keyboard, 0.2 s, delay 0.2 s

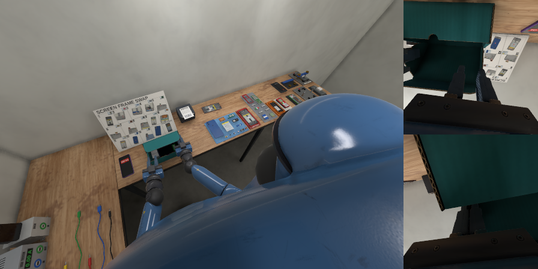R -147 734 459, -39 14 91, -92 -4 -38, 6. L -276 705 298, -32 27 91, -95 -11 -30, 26. Base. Camera 835, 0 83 55, 100 0 0

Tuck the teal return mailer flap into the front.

R> x2 L> d6 r14 s5 k5 e5 j3 z6
